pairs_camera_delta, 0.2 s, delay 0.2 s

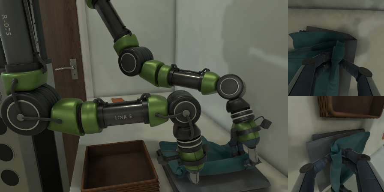R 127 217 633, 8 62 78, -27 -74 61, 3, tips 0 -10 142, 12 10 144, -12 10 145. L 307 201 664, 17 88 45, 21 42 -88, 3, tips 0 9 142, 12 -11 145, -12 -10 145. Base. Camera 469, -3 -96 -28

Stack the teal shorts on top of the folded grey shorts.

R: position x=+3 y=+15 z=-12 rotation rx=-1.0 ry=-0.1 rz=+0.6 grip=-3 thumb thumb_x=+0 thumb_y=+17 thumb_z=-9 index index_x=+0 index_y=-13 index_z=-6 middle middle_x=+0 middle_y=-14 middle_z=-7 | L: position x=+3 y=+15 z=-12 rotation rx=+2.1 ry=-0.5 rz=+0.1 grip=-3 thumb thumb_x=+0 thumb_y=-16 thumb_z=-8 index index_x=+0 index_y=+16 index_z=-7 middle middle_x=+0 middle_y=+15 middle_z=-7 | base forward=+0 left=+0 turn_left=+0.0
